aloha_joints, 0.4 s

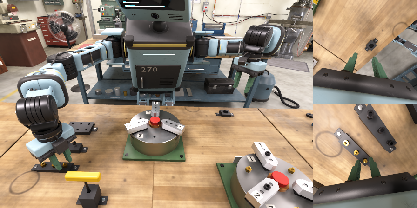R joints 118 33 -89 51 89 -89 -38, 667 -338 35, 0 0 -100, -83 55 0, 26. L joints 132 71 -82 120 -76 105 -12, 410 345 171, 0 0 -100, -90 -44 0, 44. Torso joints 376. Base. Camera 1016 -58 480, -84 5 -54, 5 100 2
[2.300, 1.237, -1.425, 2.095, -1.329, 1.836, -0.217, 0.40, 2.051, 0.569, -1.553, 0.886, 1.552, -1.557, -0.666, 0.23, 0.376, 0.000, 0.000, 0.000]

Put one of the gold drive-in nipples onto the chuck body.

[2.300, 1.236, -1.425, 2.094, -1.329, 1.836, -0.217, 0.40, 2.035, 0.567, -1.552, 0.883, 1.546, -1.543, -0.668, 0.23, 0.376, 0.000, 0.000, 0.000]
